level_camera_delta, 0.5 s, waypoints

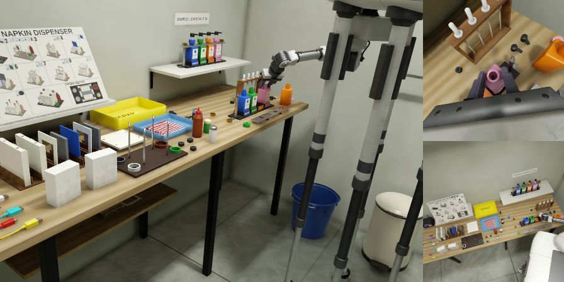R 323 459 1983, -21 75 63, 95 0 31, 36. Base. Camera 581, 3 38 93, 100 -8 0

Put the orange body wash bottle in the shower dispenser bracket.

R513464509493500498500 B500500500
